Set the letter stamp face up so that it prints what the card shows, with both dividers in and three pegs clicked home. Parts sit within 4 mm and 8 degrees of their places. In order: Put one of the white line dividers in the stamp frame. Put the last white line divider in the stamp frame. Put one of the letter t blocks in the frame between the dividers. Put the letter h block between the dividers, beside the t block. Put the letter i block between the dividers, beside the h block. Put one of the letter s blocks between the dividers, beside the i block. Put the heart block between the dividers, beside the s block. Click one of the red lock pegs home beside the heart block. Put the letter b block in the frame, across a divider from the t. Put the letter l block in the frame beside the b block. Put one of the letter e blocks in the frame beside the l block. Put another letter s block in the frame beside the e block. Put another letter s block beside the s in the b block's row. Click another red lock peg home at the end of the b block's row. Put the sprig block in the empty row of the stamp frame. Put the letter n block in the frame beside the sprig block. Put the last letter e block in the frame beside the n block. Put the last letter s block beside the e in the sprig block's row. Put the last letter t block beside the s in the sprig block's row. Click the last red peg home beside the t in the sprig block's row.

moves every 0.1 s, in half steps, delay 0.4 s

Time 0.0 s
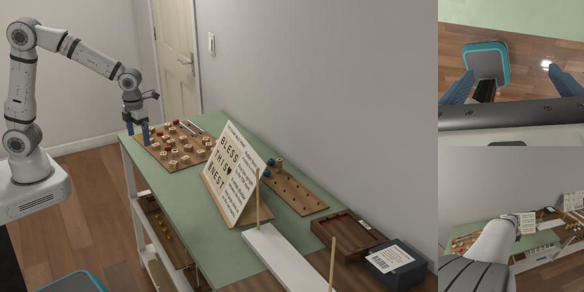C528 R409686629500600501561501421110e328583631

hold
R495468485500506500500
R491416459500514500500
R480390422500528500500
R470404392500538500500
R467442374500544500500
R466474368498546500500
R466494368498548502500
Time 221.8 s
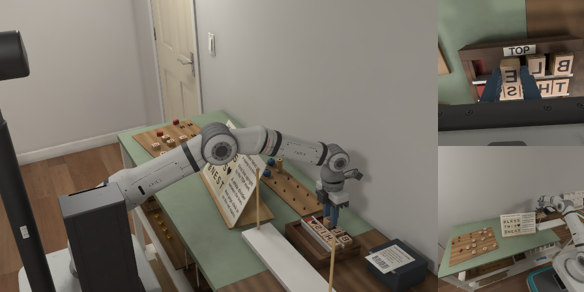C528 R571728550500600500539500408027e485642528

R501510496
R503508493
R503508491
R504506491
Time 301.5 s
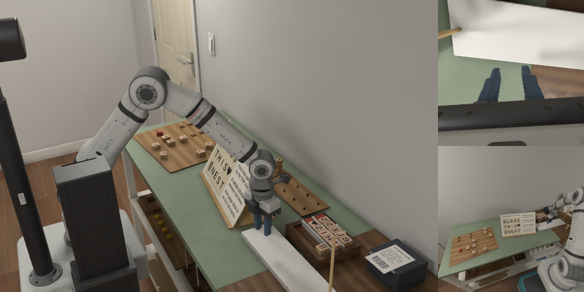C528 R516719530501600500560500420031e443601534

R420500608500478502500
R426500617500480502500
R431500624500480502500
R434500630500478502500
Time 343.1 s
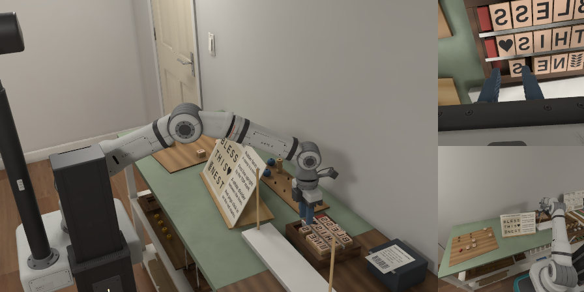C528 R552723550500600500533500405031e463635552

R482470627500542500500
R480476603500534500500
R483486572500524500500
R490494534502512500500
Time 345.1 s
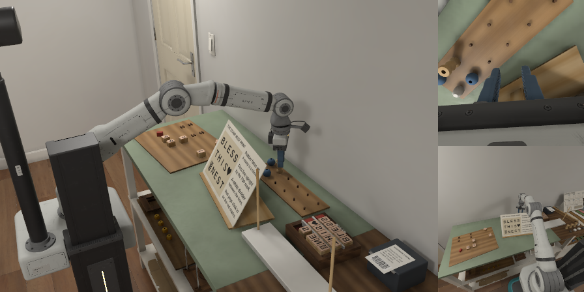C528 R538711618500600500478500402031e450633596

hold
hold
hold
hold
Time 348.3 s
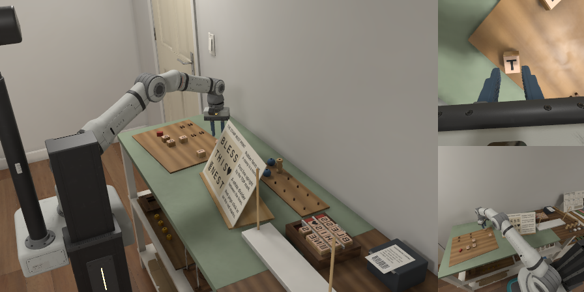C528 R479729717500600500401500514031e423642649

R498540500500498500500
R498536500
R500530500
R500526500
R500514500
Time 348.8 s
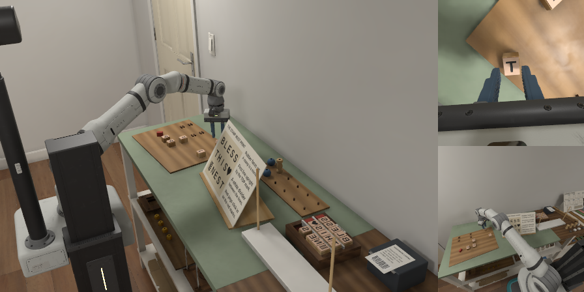C528 R479732717500600500401500513031e423644649

hold
hold
hold
R500500500500500500464
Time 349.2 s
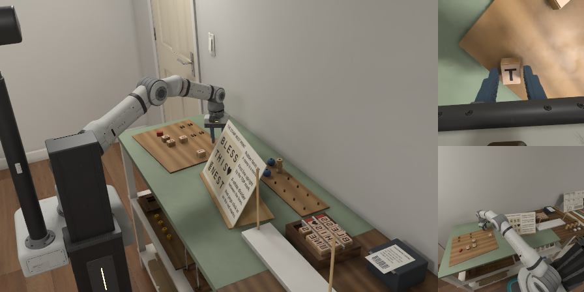C528 R479738717500600500401500512036e424647650

hold
hold
hold
hold
hold
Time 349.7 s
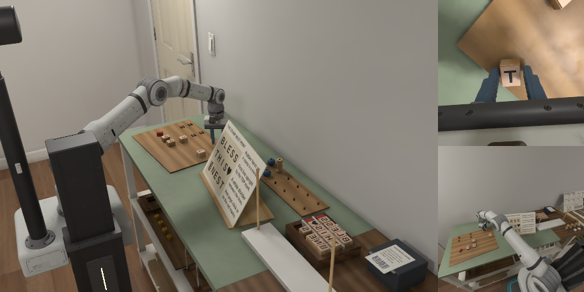C528 R479739717500600500401500512036e424647650

R500498500
R500486500
R502472500
R502454500
R504444497
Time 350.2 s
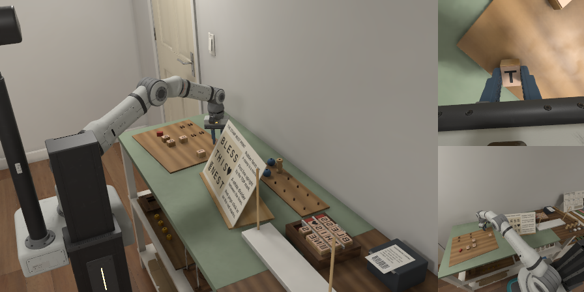C528 R479739717500600500401500512027e424647650

R522438488498490500500
R546438473498478500500
R577446452500464502500
R596456436500454502500
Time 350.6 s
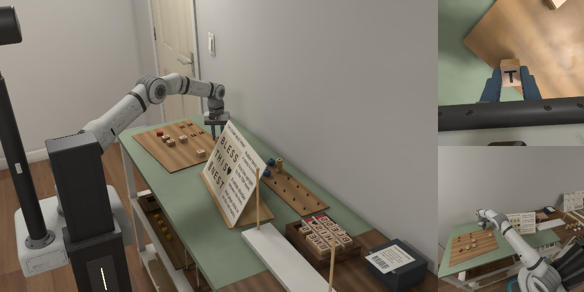C528 R479732717500600500401500512027e423645649

R602468425500448500500
R600476421500448500500
R592478414500448500500
R587476409498448500500
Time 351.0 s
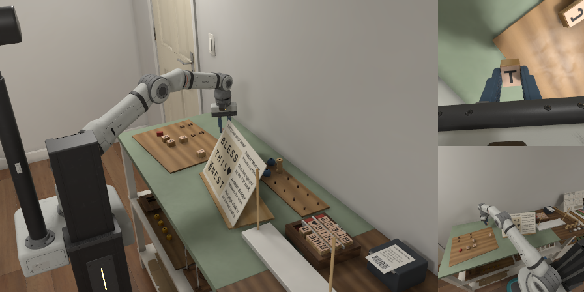C528 R490721711500600500400500494027e426642646

R576470401498446498500
R564464393500446498500
R552462381500446500500
R544470374500448500500
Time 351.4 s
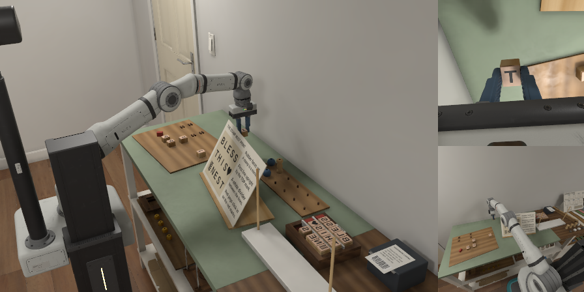C528 R510715694499600500409500459027e437648637

R540482371498448500500
R536486370498446500500
R533492366498446500500
R531494368500448500500
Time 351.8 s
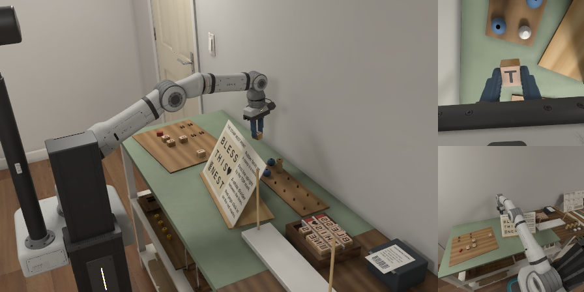C528 R522709672500600500431500428027e443643626

R523496392500458500500
R514498422498470500500
R507500460
hold
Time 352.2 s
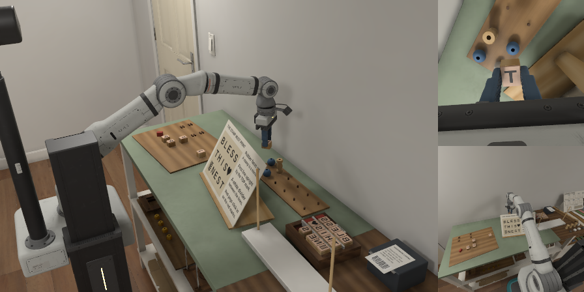C528 R529706645500600500461500408027e445633612

R500500500500500500500
hold
hold
hold
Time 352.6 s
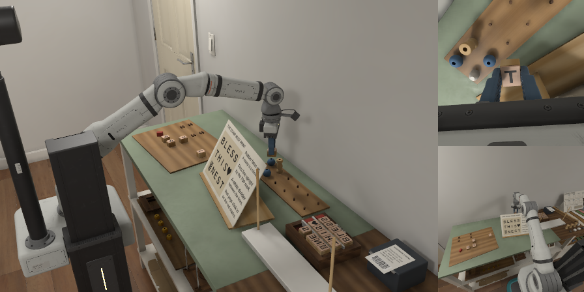C528 R532706631500600500478500402027e446629603

hold
B494500500
R500498500 B485500500
B474500500
B465500499
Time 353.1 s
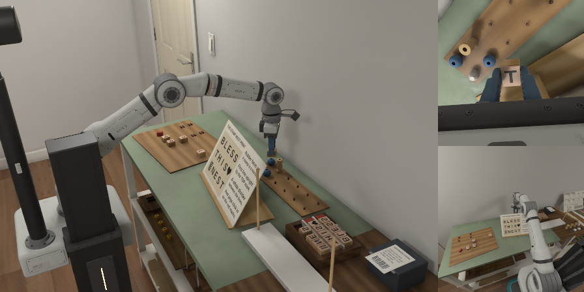C528 R532706632500600500478500402027e446629603

B458500499
B455500499
B454500499
B456500498
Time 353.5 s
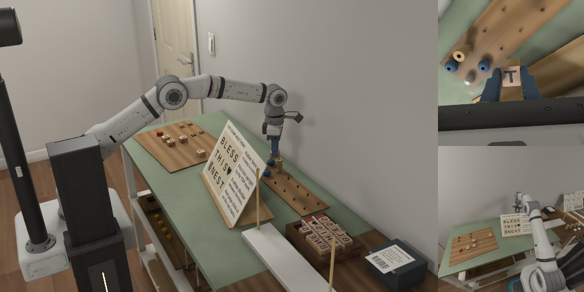C528 R535706625500600500478500402027e448629598

B461500498
B470500498
B481500498
hold
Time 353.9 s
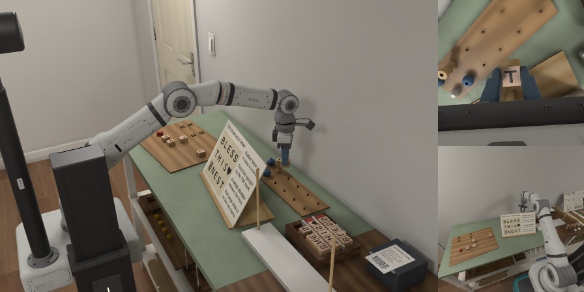C528 R543706609500600500478500402027e455629583

hold
hold
hold
R504504475500492500500 B500500500
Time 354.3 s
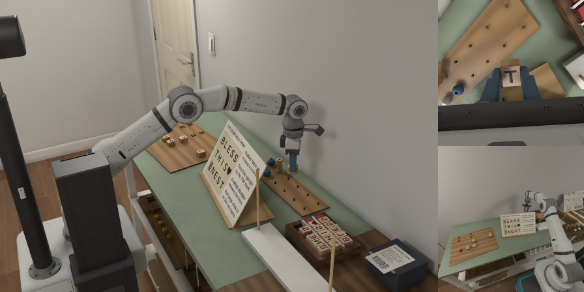C528 R547706599500600500478500402027e461629571

R505510448500482500500
R508520411500470500500
R509526391500462500500
R507534381500456500500
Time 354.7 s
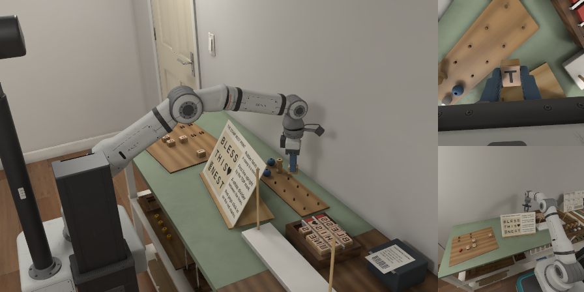C528 R547706599500600500479500402027e461629571

R503538380498456500500
R499540382498456500500
R496540389498458500500
R494540412500466500500
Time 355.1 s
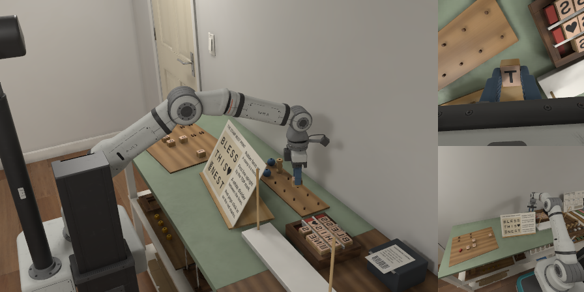C528 R549711581500600500501500400027e461627563

R493540438500476500500
R493536471500486500500
R496528491
R500516500
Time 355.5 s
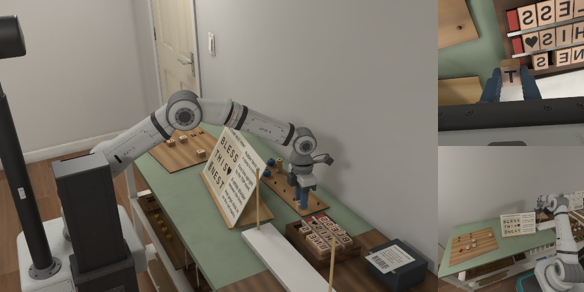C528 R549719557500600500530500405027e463626552

R500506500
hold
hold
hold
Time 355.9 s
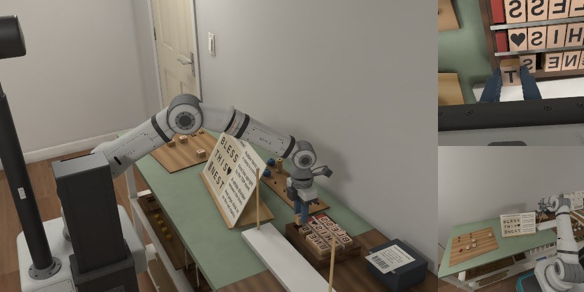C528 R548726552500600500538500408027e464627548

R500502502
R500508502
R498512502498500502500
R498512502
R498510502
R500510502
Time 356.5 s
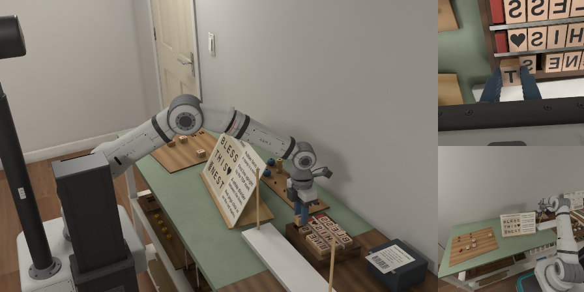C528 R548726552500600500538500408027e464628548

R502510502
R504508499
R505504493
R506500489
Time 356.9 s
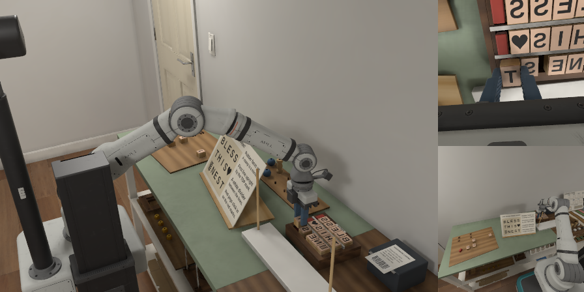C528 R548728552499600500538500408027e465629548

R506500487
R506498489
R504500489
R504500491
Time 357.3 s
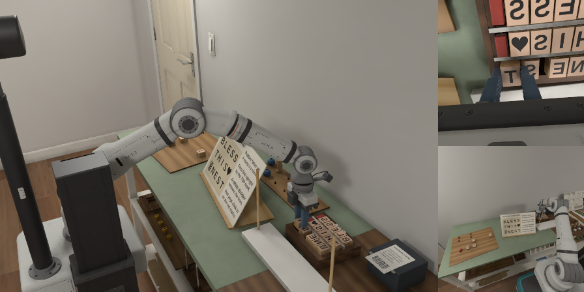C528 R548730552499600500538500408027e466631548

R502500498
R497500507
R496500511
R494500513
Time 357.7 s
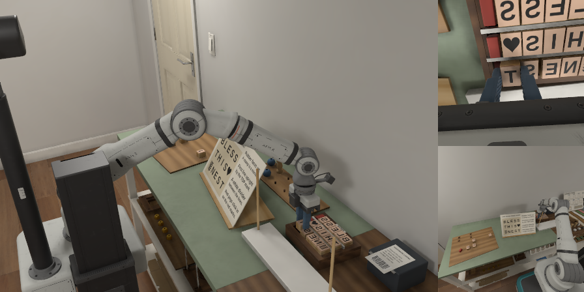C528 R549730549499600500538500408027e466632547

R496500513
R496502511
R499506504
R500510502
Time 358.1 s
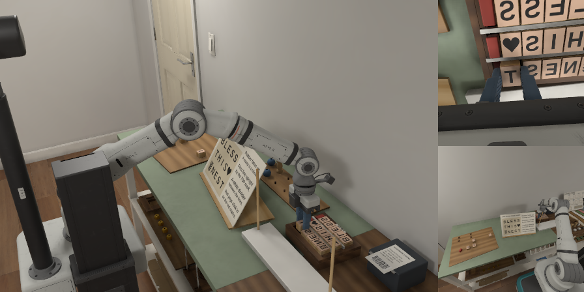C528 R549730550499600499538500408027e466631547

R500512500
R500512500
R500512500
R500510500
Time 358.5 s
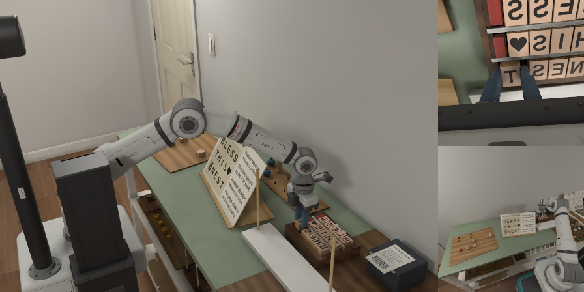C528 R548731552499600499538500408027e466631548

hold
hold
hold
hold
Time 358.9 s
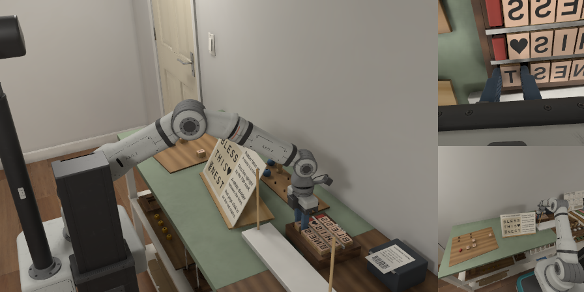C528 R548733552499600500538500408027e466632548

hold
R500502500
hold
hold
R500502500500500500510
R500502500500500500504
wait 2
R500488500
R500464500
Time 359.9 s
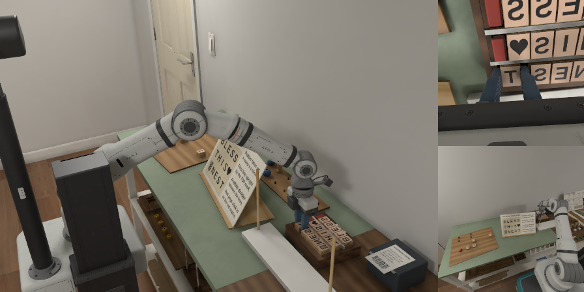C528 R548734552499600500538500408027e466632548

R501446514500498500500
R500442535500494500500
R500446565500490500500
R501444593500488500500
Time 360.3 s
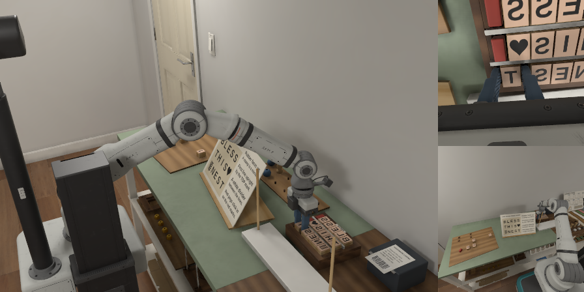C528 R548734552499600500538500408031e466632548

R497440610500486500500
R497436616500484500500
R498438602500486498500
R500450579502490498500
